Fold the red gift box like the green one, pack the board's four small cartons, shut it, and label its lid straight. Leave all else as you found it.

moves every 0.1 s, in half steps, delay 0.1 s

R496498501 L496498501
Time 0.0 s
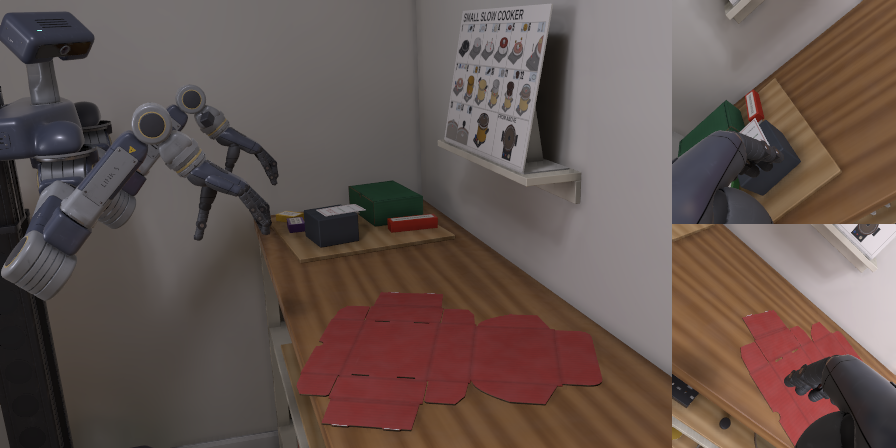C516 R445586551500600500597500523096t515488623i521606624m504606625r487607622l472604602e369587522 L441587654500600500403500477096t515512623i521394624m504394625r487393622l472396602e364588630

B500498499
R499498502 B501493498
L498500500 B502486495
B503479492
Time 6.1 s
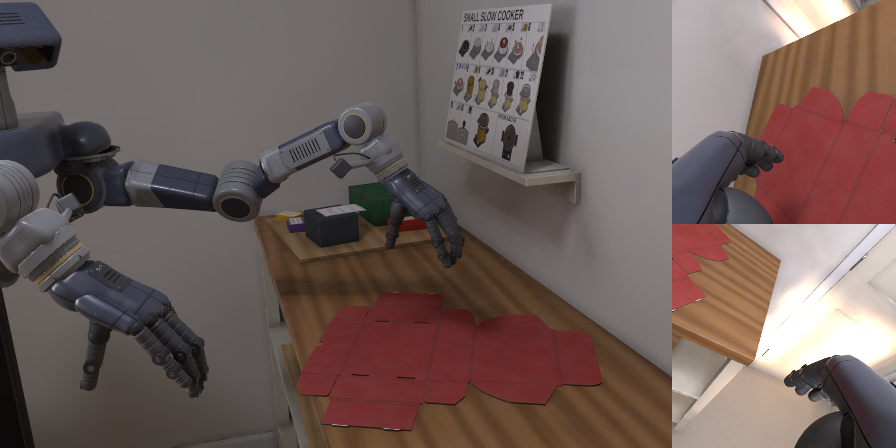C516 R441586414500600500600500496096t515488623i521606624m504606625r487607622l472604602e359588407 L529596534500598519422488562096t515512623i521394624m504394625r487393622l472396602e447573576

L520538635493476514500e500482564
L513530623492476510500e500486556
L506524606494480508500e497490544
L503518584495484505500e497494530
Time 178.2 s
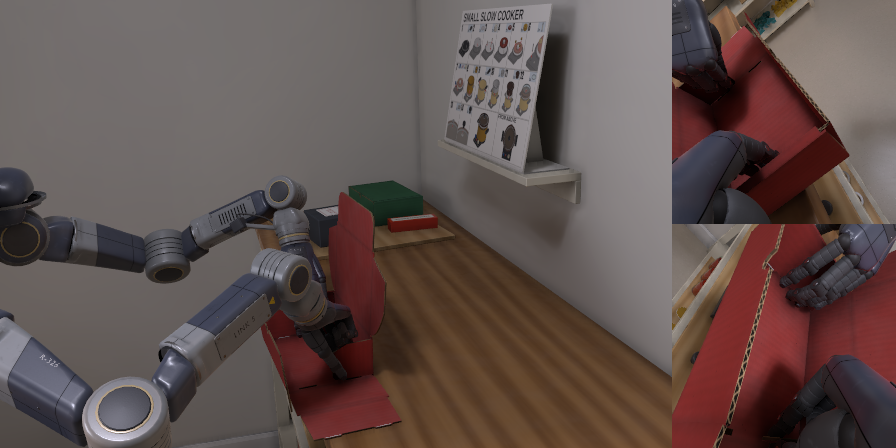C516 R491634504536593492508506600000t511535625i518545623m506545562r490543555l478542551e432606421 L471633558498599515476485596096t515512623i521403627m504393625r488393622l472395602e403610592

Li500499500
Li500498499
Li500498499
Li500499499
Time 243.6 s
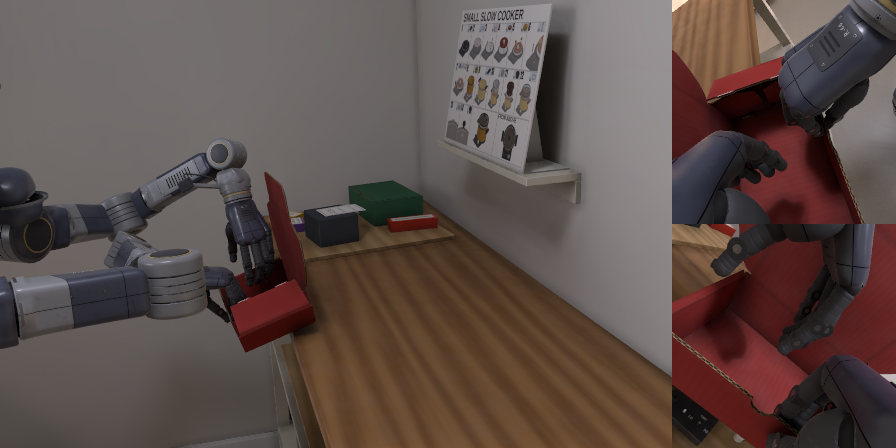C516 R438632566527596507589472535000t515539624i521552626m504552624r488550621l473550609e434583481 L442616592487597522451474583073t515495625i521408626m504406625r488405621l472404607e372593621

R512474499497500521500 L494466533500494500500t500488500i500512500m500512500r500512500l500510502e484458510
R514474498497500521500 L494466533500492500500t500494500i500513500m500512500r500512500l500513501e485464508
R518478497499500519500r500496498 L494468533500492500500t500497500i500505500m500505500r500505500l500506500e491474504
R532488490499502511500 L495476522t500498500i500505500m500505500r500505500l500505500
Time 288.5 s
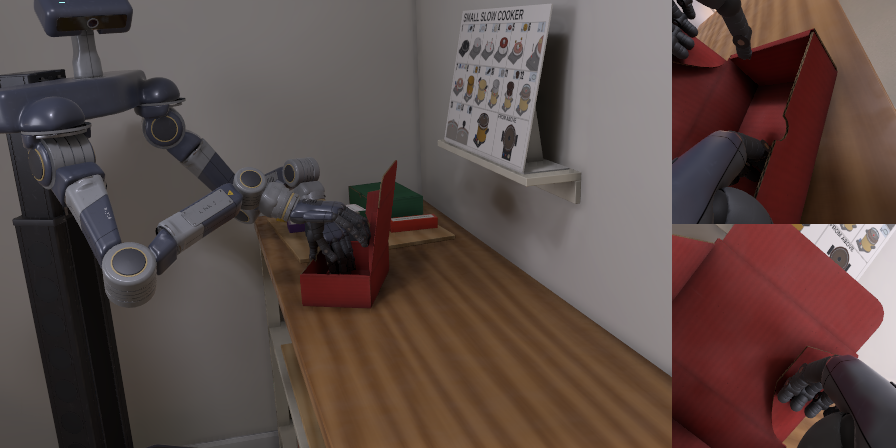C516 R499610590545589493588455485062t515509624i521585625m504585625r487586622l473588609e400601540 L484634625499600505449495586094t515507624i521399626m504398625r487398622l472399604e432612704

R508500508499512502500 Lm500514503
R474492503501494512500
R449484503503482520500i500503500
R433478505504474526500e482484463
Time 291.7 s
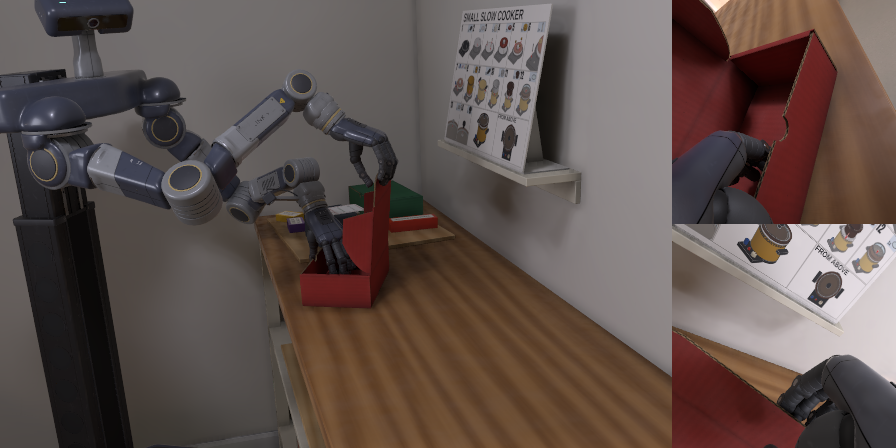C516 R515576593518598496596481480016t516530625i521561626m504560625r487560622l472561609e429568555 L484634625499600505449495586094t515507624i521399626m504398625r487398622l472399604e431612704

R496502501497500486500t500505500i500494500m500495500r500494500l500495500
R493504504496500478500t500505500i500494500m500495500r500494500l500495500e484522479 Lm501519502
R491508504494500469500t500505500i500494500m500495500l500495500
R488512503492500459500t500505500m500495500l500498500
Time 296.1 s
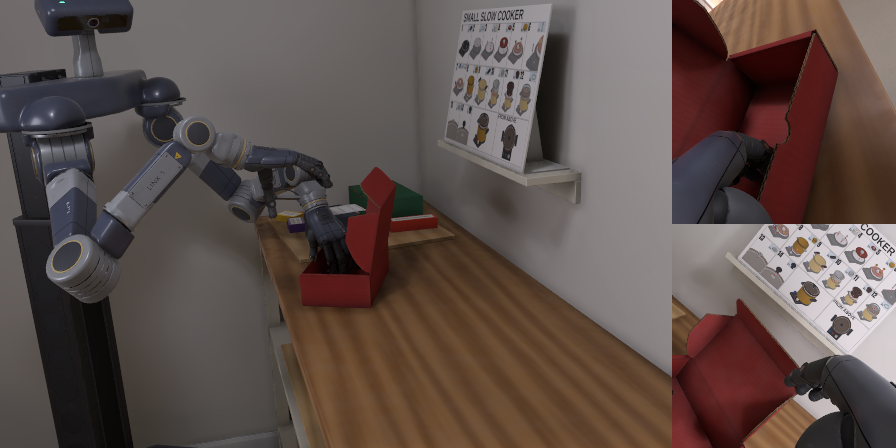C516 R474583574534593514585463538096t515488623i521605624m504606625r487607622l472604602e383592523 L484633625496600508449491586088t515505625i521400626m504405626r487399622l473402606e435609703

R486562419491458513500 L494410501505498505500t500501499i500500499m500495499
R482560422491458513500 L489404507502490501500t500504499i500498499
R485560425490458511500 L487414507497480497500e531468498
R487564425489458513500 L486436502492460492500e514486498
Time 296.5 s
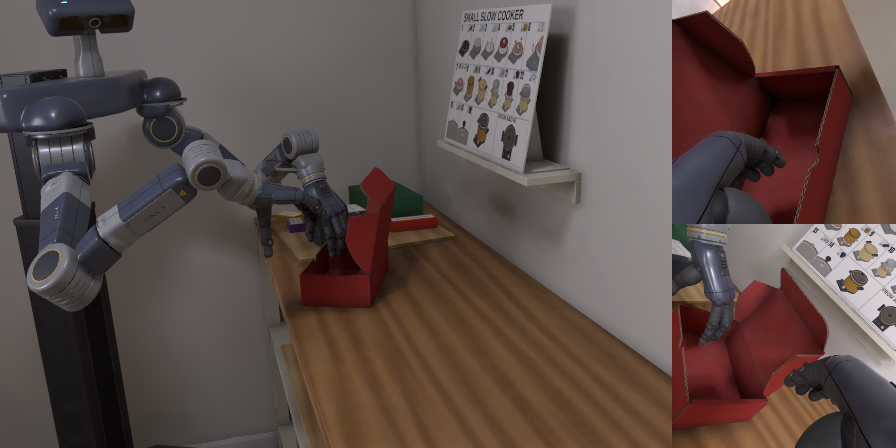C516 R472595558523596517574472562096t515488623i521605624m504606625r487607622l472604602e378594522 L483616625494599509444489582090t515505625i521400625m504400625r487399622l473403606e441603702

R487560427489460513500 L488458501489442490500
R490546445492470508500 L498474525490440492500
R494530467495480505500 L510482557494444493500
R497514486497490503500 L525490589497450497500
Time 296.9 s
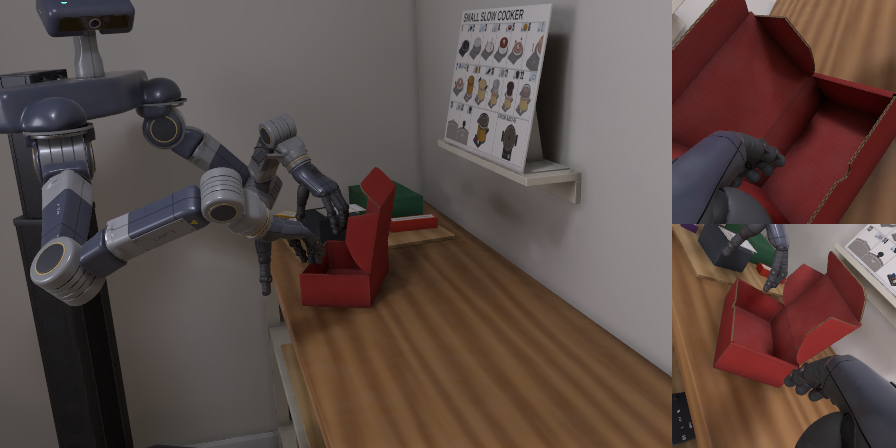C516 R469607544511598515557481580096t515488623i521605624m504606625r487607622l472604602e381591521 L482608628499600501416499554092t515506625i521400625m504400625r487399622l473403606e442603701

R498502499 L532494609500458500500
L526496617500466500500e469510549
L518498617500476500500e462510553
L505500618502486500500e453516551
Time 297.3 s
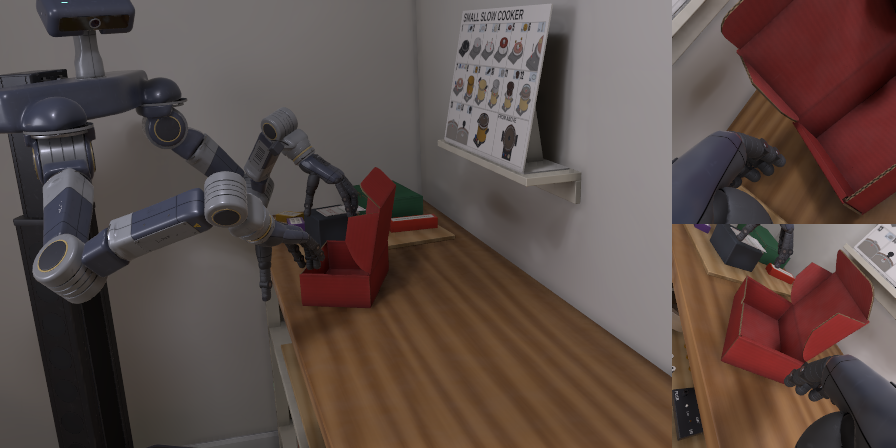C516 R469608543510598515555482582096t515488623i521605624m504606625r487607622l472604602e382590521 L488606655500600499403500525092t515507625i521400625m504400625r487399622l473403606e433607712

L497500618502492500500e446518547
L493500619500494500500e443518543
L492500622e444514539
L491500620500496500500e449510534
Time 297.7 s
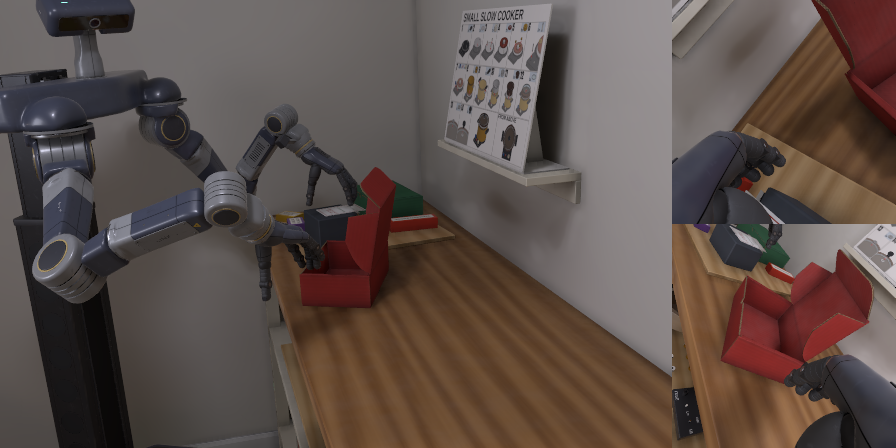C516 R469608543510598515555482582096t515488623i521605624m504606625r487607622l472604602e382590521 L488606678500600500402500520092t515507625i521400625m504400625r487399622l473403606e424610720

L493500619
L493502619502496501500
L491502620502496501500
L491500620500496500500
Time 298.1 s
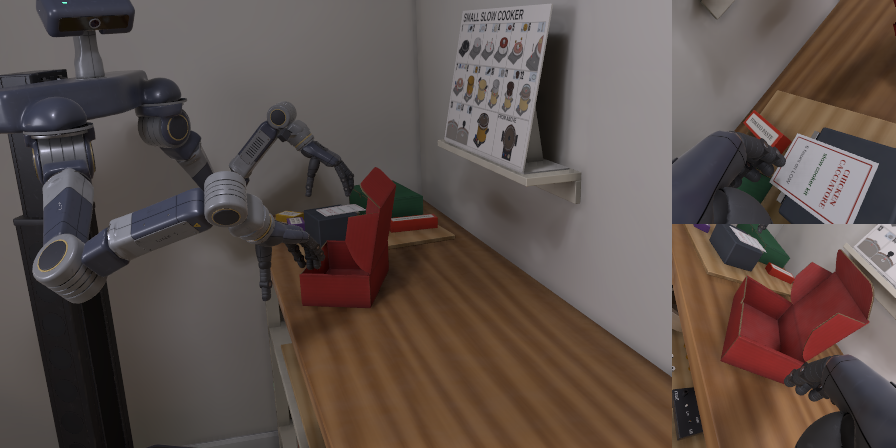C516 R469608543510598515555482582096t515488623i521605624m504606625r487607622l472604602e382590521 L486607704500600500402500518092t515507625i521400625m504400625r487399622l473403606e413612726

L493500611500496500500e472490526
L495500569
hold
L498498500
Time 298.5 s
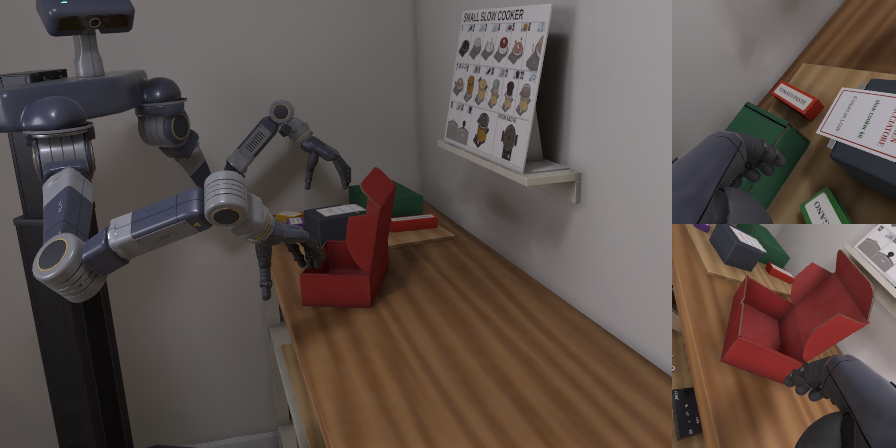C516 R469608543510598515555482582096t515488623i521605624m504606625r487607622l472604602e382589521 L485607723500600500401500516092t515507625i521400625m504400625r487399622l473403606e407610731

hold
hold
hold
R496498501 L496498499
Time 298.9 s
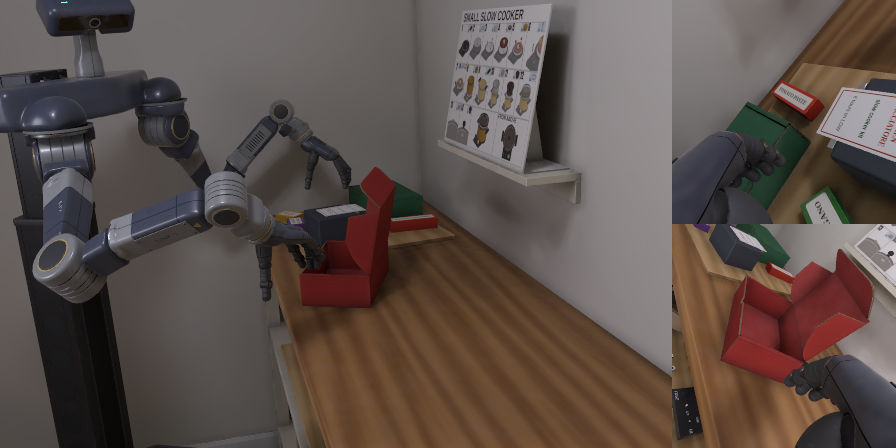C516 R469608543510598515555482582096t515488623i521605624m504606625r487607622l472604602e382590521 L485607723500600500401500516092t515507625i521400625m504400625r487399622l473403606e407610731

R496498499 L496498499
R496500499
hold
hold
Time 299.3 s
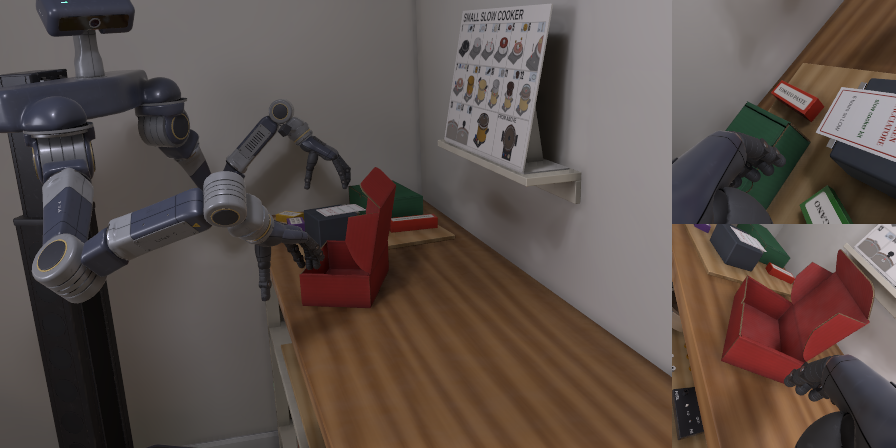C516 R469608543510598515555482582096t515488623i521605624m504606625r487607622l472604602e382590521 L485607722500600500401500516092t515507625i521400625m504400625r487399622l473403606e407610731

hold
L500532498500498500500
L502564493
L502576493500496500500
L503572495
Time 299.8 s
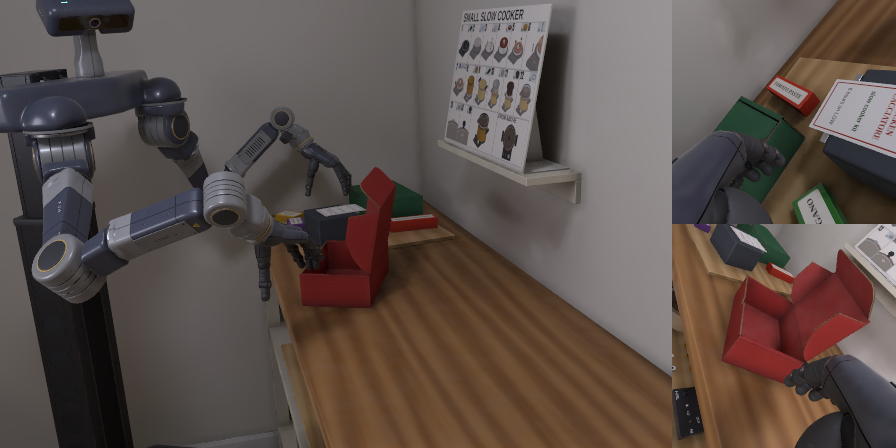C516 R469608543510598515555482582096t515488623i521605624m504606625r487607622l472604602e382590521 L486616722500600500401500515092t515506625i521400625m504400625r487399622l473403606e402616725

L501566498
L498558500
L498542500
L498526500
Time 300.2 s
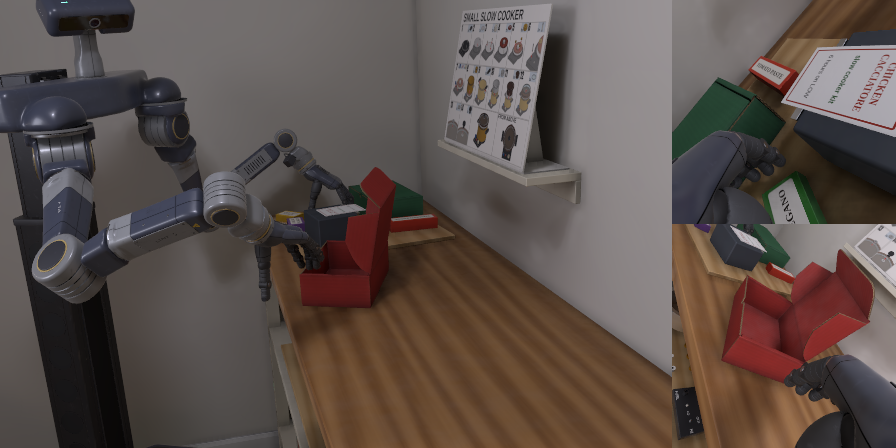C516 R469608543510598515555482582096t515488623i521605624m504606625r487607622l472604602e382590521 L486628721499600500401499514092t515506625i521400625m504400625r487399622l473403606e398621719

L498512500e491502498
Le495500503
hold
hold
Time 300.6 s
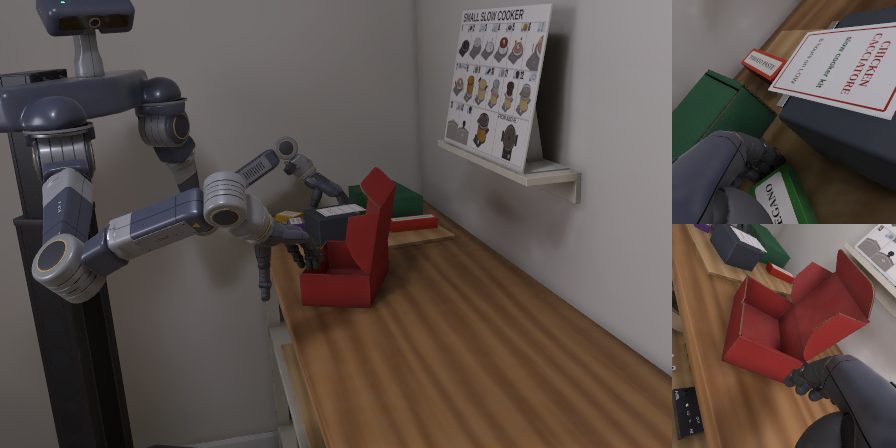C516 R469608543510598515555482582096t515488623i521605624m504606625r487607622l472604602e382590521 L486632721500600500401500514092t515506625i521400625m504400625r487399622l473403606e396622718

R498498500
hold
Lt500496500i500505500m500505500r500504500l499505502
hold
Lt500496500i500505500m500505500r500504500l499506502
Lt500497500i500505500m500505500r500505500l500505501
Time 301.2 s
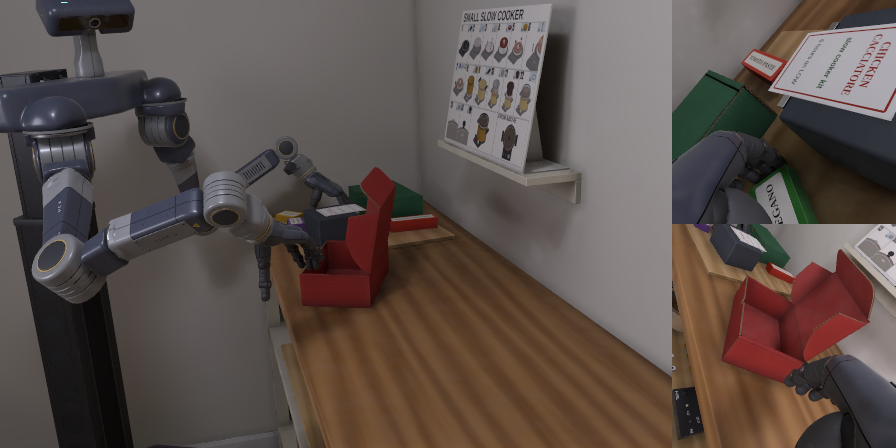C516 R469608543510598515555482582096t515488623i521605624m504606625r487607622l472604602e382590521 L486632721500600500401500514083t515503625i521405625m504404625r487403622l473410609e397622718

Lt500496500i500505500m500505500l499503500
Li500505500m500505500r500505500l499500499
Lt500497500i500505500m500505500r500505500l499497498
Lt500497500i500505500m500505500r500505500l499496498
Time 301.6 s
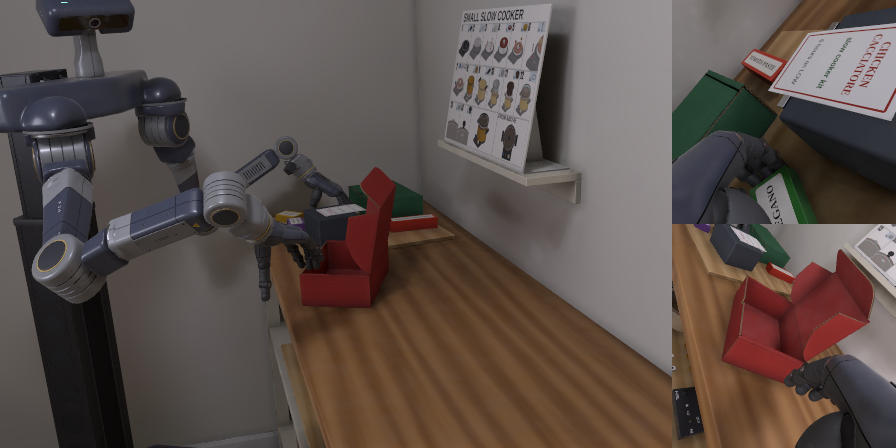C516 R469608543510598515555482582096t515488623i521605624m504606625r487607622l472604602e382590521 L486632721500600500401500514074t515499625i521410625m504409625r487407622l473418611e397622718

Lt500501500i500501500m500501500r500505500l499496498
Lt500496500i500501500r500505500l499497498
Lt500491501i500503500l499497498
Lt500487501i500506501m500502500r500501500l499497498
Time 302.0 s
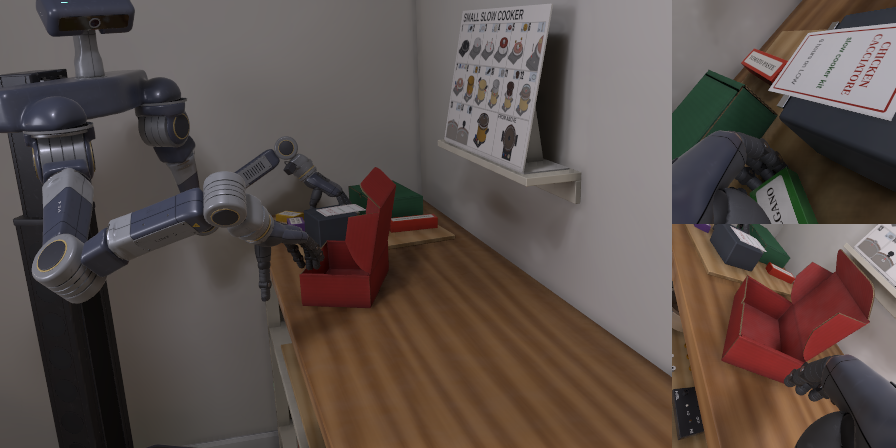C516 R469608543510598515555482582096t515488623i521605624m504606625r487607622l472604602e382590521 L486632721500600500401500514073t515500625i521412625m504412625r487413622l473418611e397622718

Ll499496498
Li500507500m500504500l499497498
Lt499489500l499497498
Ll499497498
Lm500503500l499497498
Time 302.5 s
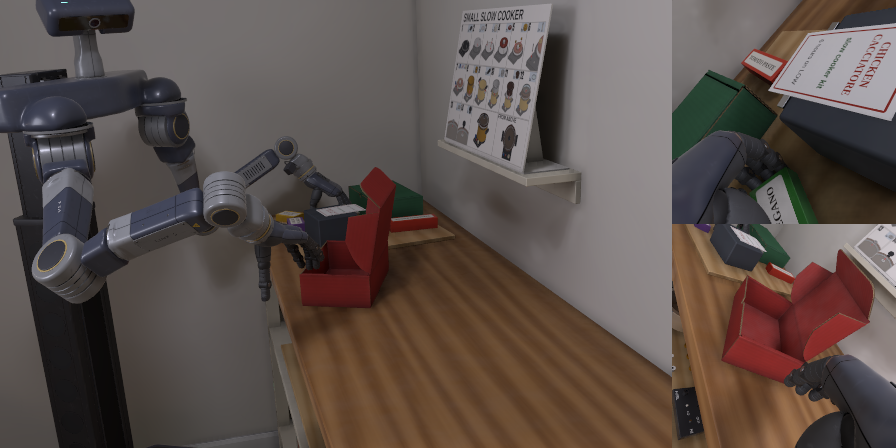C516 R469608543510598515555482582096t515488623i521605624m504606625r487607622l472604602e382590521 L486632721500600500401500514070t515498625i521413626m504412625r487412622l474418611e397622718

Ll499497498
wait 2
L498496500
L498492500
L498478500
L498458500
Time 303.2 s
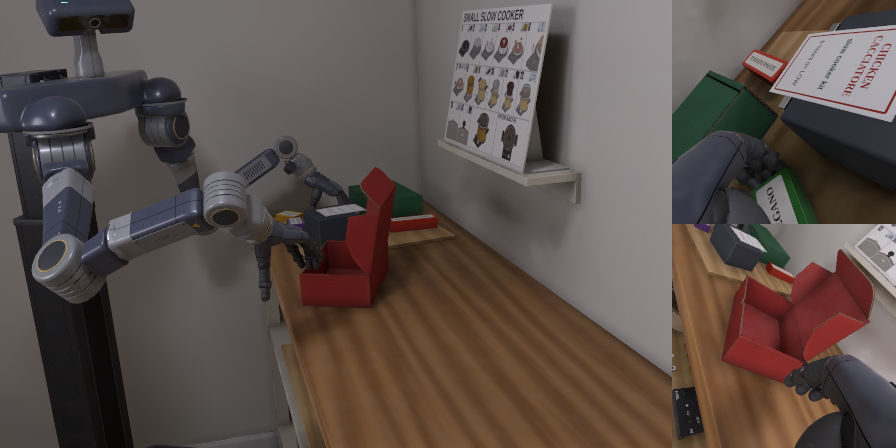C516 R469608543510598515555482582096t515488623i521605624m504606625r487607622l472604602e382590521 L486631721500600500401500514070t515498625i521413625m504412625r487412622l474419611e397621718

L499436496
L499416488
L499420465500502500500
L501446430e539478515
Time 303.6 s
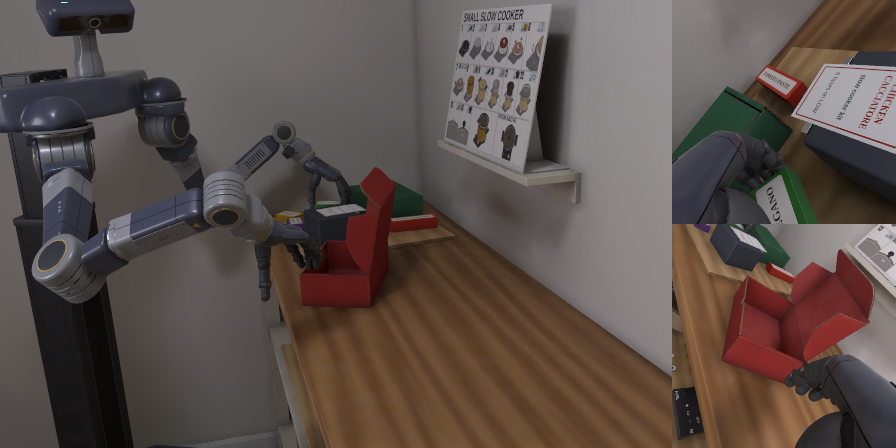C516 R469608543510598515555482582096t515488623i521605624m504606625r487607622l472604602e382590521 L486618720500600500401500514070t515498625i521413625m504412625r487412622l474419611e403617724

L501470399500504500500e537490499
L501482384500506500500e542494485
L502488380500506500500e546494480
L502490380500506500500e552490476
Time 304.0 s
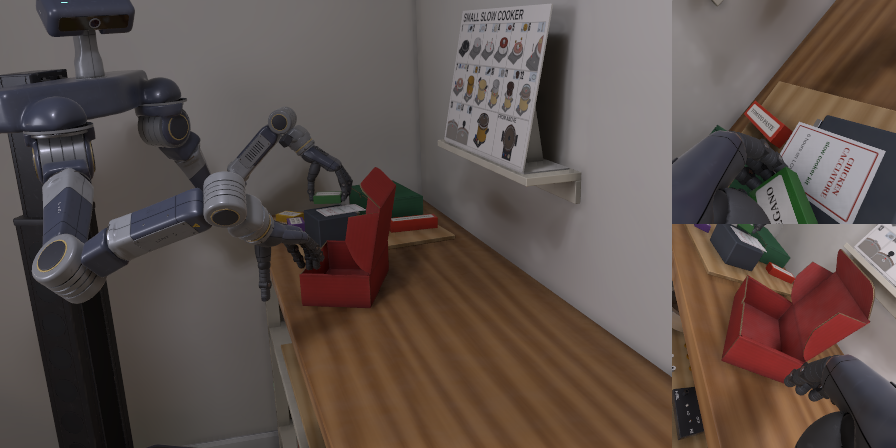C516 R469608543510598515555482582096t515488623i521605624m504606625r487607622l472604602e382590521 L487610700500600500401500517070t515498625i521413625m504412625r487412622l474418611e411614725

L502490380498506499500e557486473
L504490379498504499500
L502488380500504500500
L500490378500506500500
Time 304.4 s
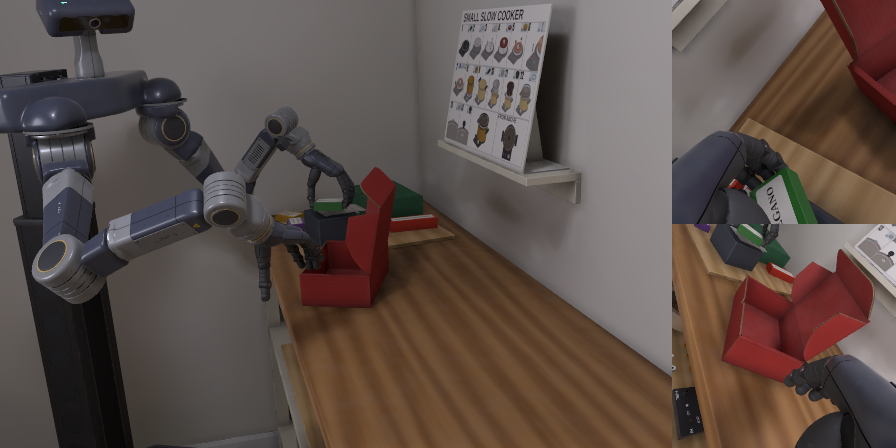C516 R469608543510598515555482582096t515488623i521605624m504606625r487607622l472604602e382590521 L488608673500600500402500520070t515498625i521413625m504412625r487412622l474418611e424611719

L498492379
L492494380498504500500e557472442
L486498382t501489500l499497498e550472438
L482502381e543476427
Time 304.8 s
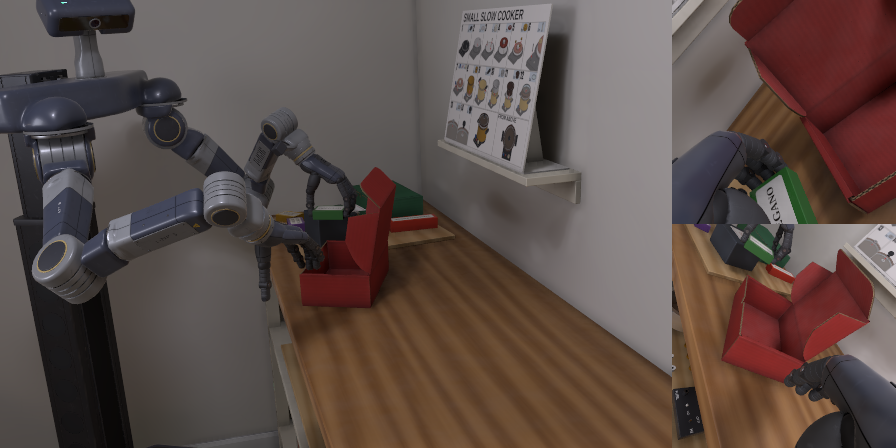C516 R469608543510598515555482582096t515488623i521605624m504606625r487607622l472604602e381590521 L488606646499600500403499524070t515498625i521413625m504412625r487412622l473418611e438605707

L478504382500500498500e537478420
L478502382e530476416
L488504388e524474417
L502508396e518472423
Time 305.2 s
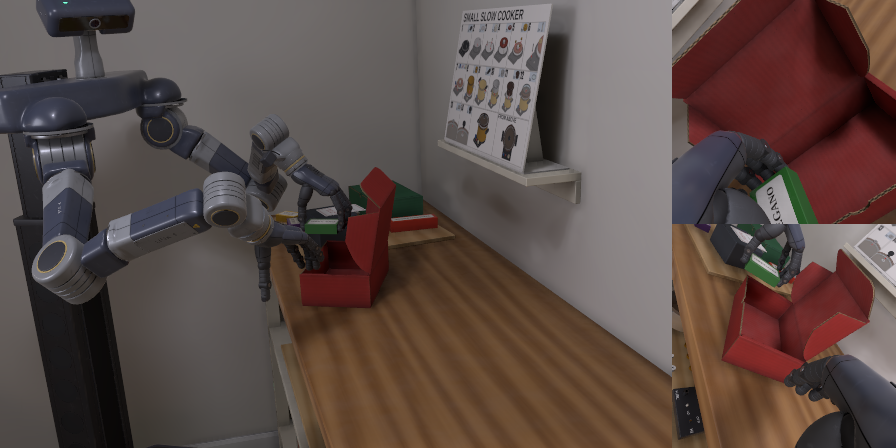C516 R469608543510598515555482582096t515488623i521605624m504606625r487607622l472604602e381590521 L484607619500600501403500524070t516498624i521413625m504412625r487412622l474419611e446600690

L519510406e513470431
L532510413e510468433
L529508437e506476451
L514502474
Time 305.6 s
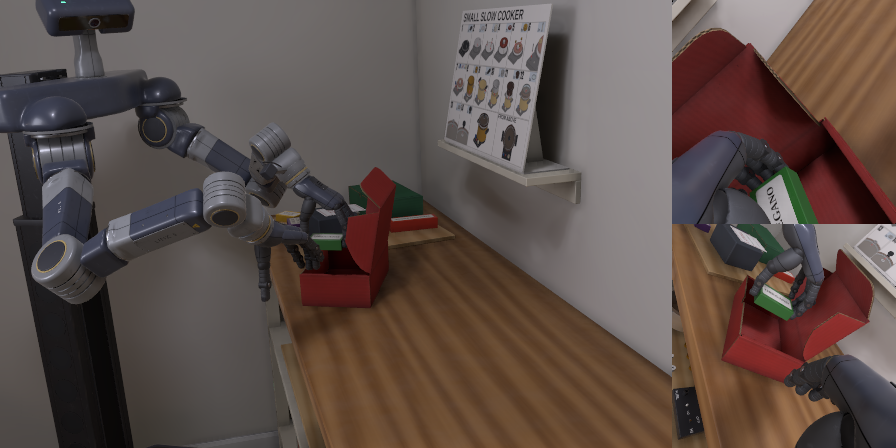C516 R469608543510598515555482582096t515488623i521605624m504606625r487607622l472604602e381590521 L488609597500600501403499524070t516498624i521413625m504412625r487412622l474419611e450593673

L504498499
hold
hold
hold
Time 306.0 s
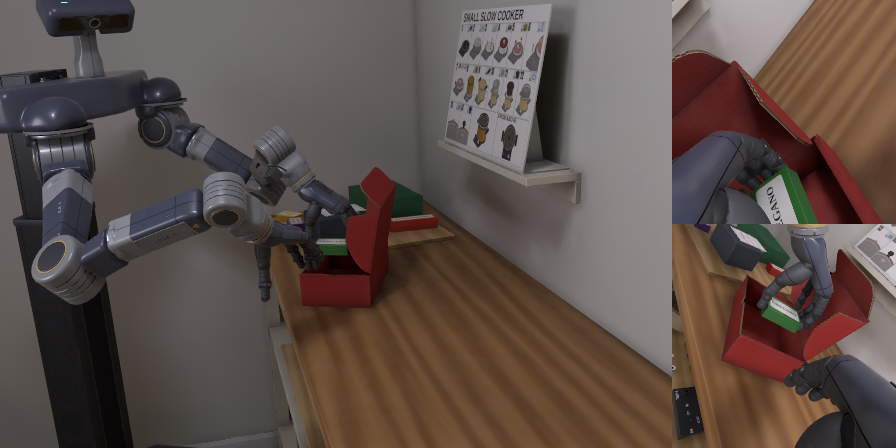C516 R469608543510598515555482582096t515488623i521605624m504606625r487607622l472604602e381590521 L490610594500600500403500524070t516498624i521413625m504412625r487412622l474419611e450592671

hold
L499500504
hold
L499498504
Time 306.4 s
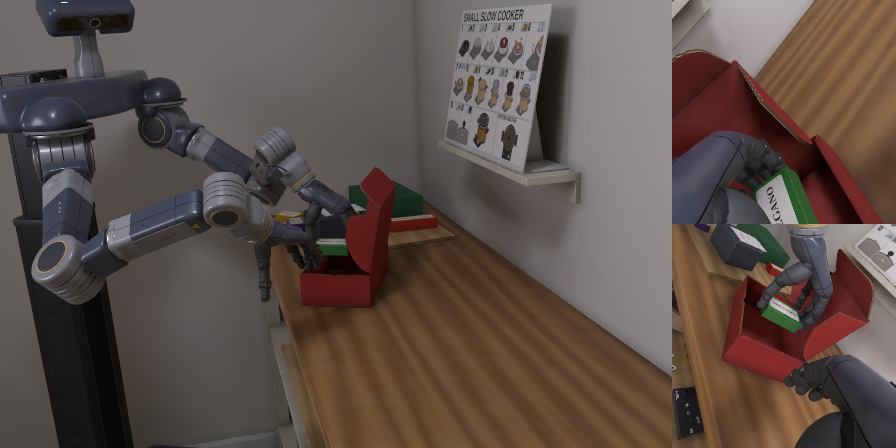C516 R469608543510598515555482582096t515488623i521605624m504606625r487607622l472604602e381590521 L490610594500600500403500524070t516498624i521413625m504412625r487412622l474419611e450592671

Lt499489501r501502500l499497498
hold
L500504500
L500530494
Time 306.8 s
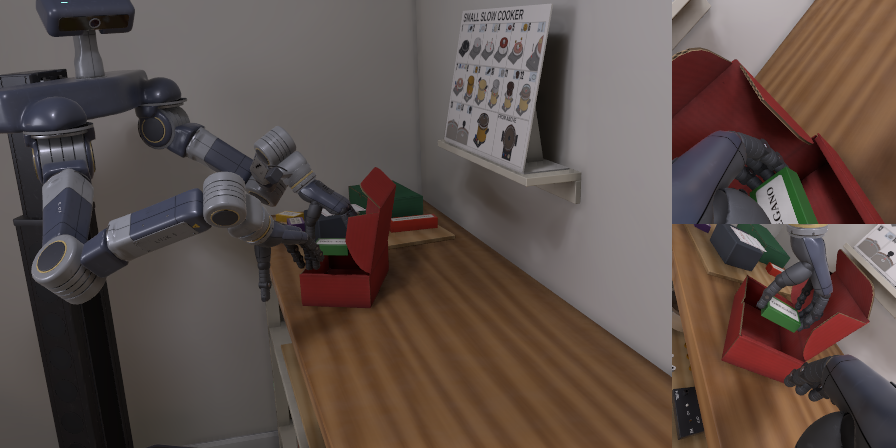C516 R469608543510598515555482582096t515488623i521605624m504606625r487607622l472604602e381590521 L490610594500600500403500524070t515498625i521413625m504412625r488412622l474419611e450592671

L503558487
L501570487
L502568491
L500562494
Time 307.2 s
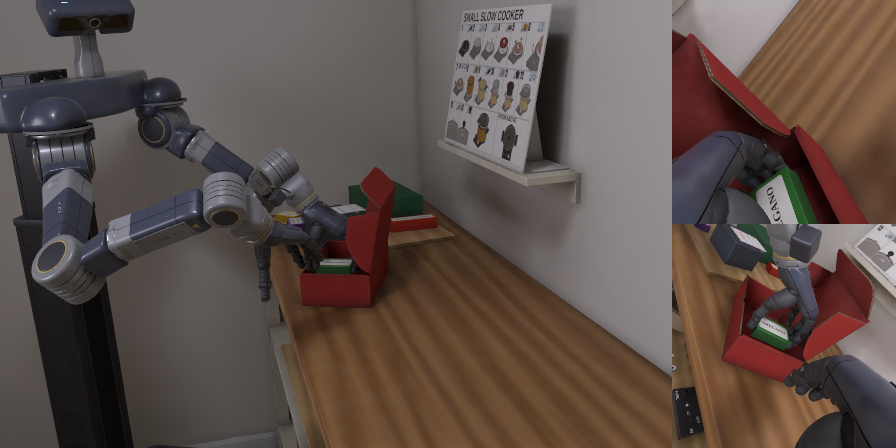C516 R469608543510598515555482582096t515488623i521605624m504606625r487607622l472604602e381590521 L491625591500600500403500524070t515498625i521413625m504412625r488412622l474419611e446597670

L499554496e490514502
L498538499
L499522502
L499508502
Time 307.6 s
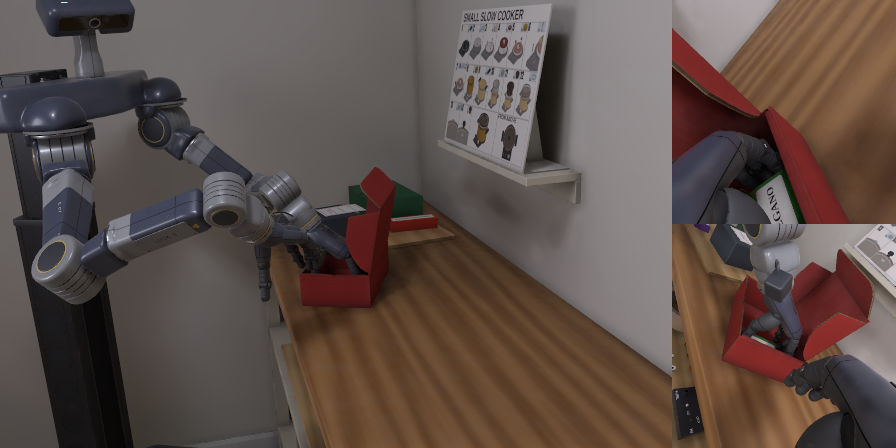C516 R469608543510598515555482582096t515488623i521605624m504606625r487607622l472604602e381590521 L491633590500600500403500524070t515498625i521413625m504412625r488412622l474419611e445599671

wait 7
Lt500494500i500503500m500501500r500501500l500499500
Lt500499500i500501500m500501500r500501500l500500501
Lt500502500i500498500m500498500r500498500l500498500
Lt500502500i500497500m500497500r500497500l500497499
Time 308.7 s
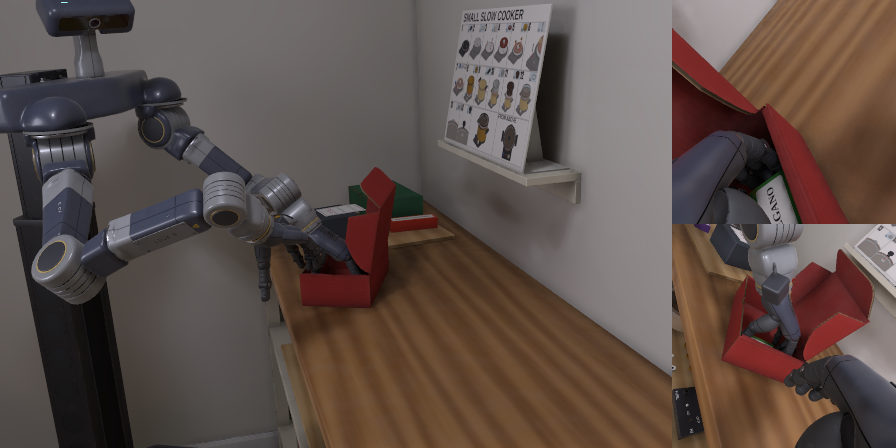C516 R469608543510598515555482582096t515488623i521605624m504606625r487607622l472604602e381590521 L491634590500600500403500524072t515499625i521413625m504412626r488412622l474419611e444600671

Lt500503500i500496500m500495500r500495500l500498500
Lt500505500i500492500m500492500r500491500l500492498
Lt500503500i500493500m500493500l499490497
Li500495500l499490497
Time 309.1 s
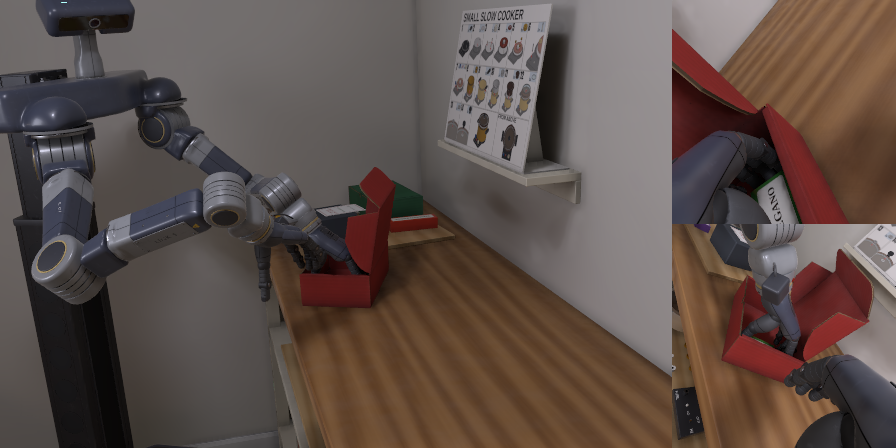C516 R469608543510598515555482582096t515488623i521605624m504606625r487607622l472604602e381590521 L491634590500600500403500524081t515503625i521407626m504407626r488406622l474414610e444600671

L499496502l499492497
L499492502
L499478502
L499458502l500499499
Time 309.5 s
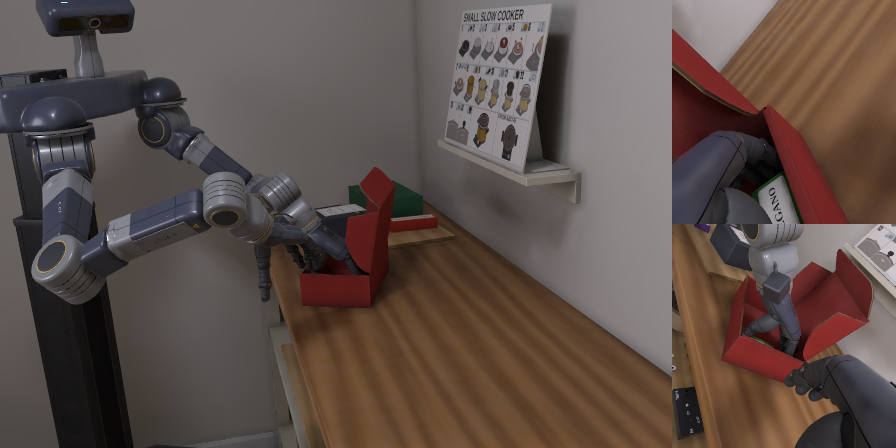C516 R469608543510598515555482582096t515488623i521605624m504606625r487607622l472604602e381590521 L491633590500600500403500524087t515504625i521402626m504402626r488402622l472403606e444600671

L497432505
L494408508
L485410531500502500500e521472511
L472434567e513496542
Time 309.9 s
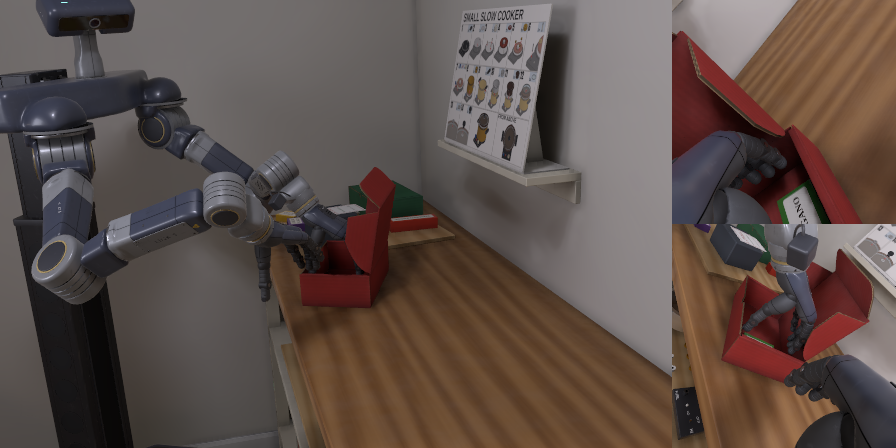C516 R469608543510598515555482582096t515488623i521605624m504606625r487607622l472604602e381590521 L490617591500600500403500524086t515504625i521402626m504402626r488402622l473405607e449594671

L466456600e500518566
L469470613e490526575
L483480618e485526580
L500490622e478526584
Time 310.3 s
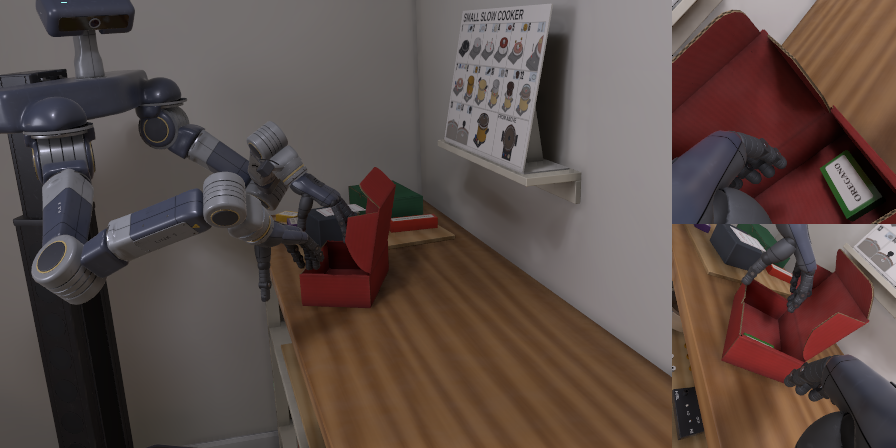C516 R469608543510598515555482582096t515488623i521605624m504606625r487607622l472604602e381590521 L484608609501600500403501525087t515504625i521402626m504402626r488402622l473405607e448597682

L513494625e472526584
L520496625e465524581
L513496625e460522576
L503496623500504502500e452522572
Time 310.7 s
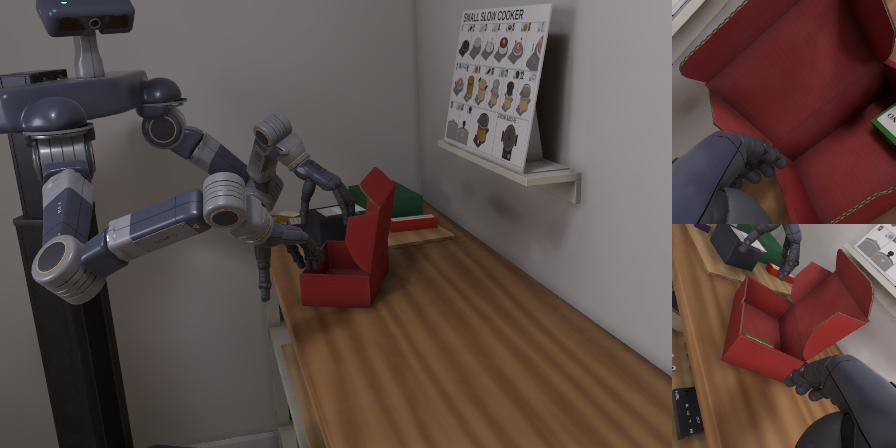C516 R469608543510598515555482582096t515488623i521605624m504606625r487607622l472604602e381590521 L486606635500600500403500525086t515504625i521402626m504402626r488402622l473405607e442603701

L488498621500508502500e443524566
L472500619502510500500e430528559
L462500617502512500500e425528552
L457500614500514500500
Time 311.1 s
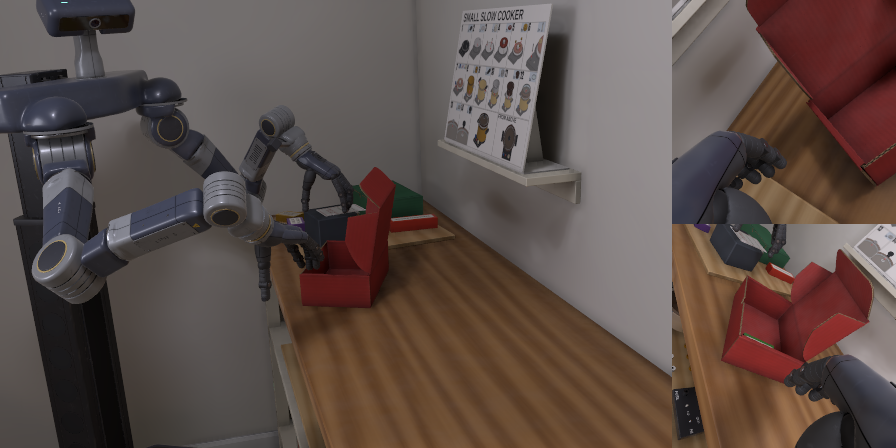C516 R469608543510598515555482582096t515488623i521605624m504606625r487607622l472604602e381590521 L484606662500600500404500530086t515504625i521402626m504402626r488402622l473405607e428609716

L455500615500516500500
L455500617500516502500
L455500617500514502500
L455500617502514500500e432496540
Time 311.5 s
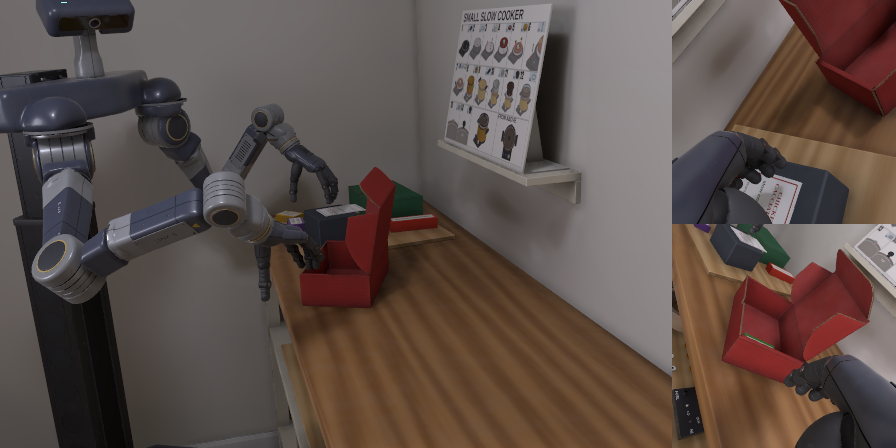C516 R469608543510598515555482582096t515488623i521605624m504606625r487607622l472604602e381590521 L474606690500600499409500542086t515504625i521402626m504402626r488402622l473405607e407616724

L455500617502516500500e424480559
L454500617500516502500e434478548
L454500617500514502500e450484529
L455500617500514502500e460486523
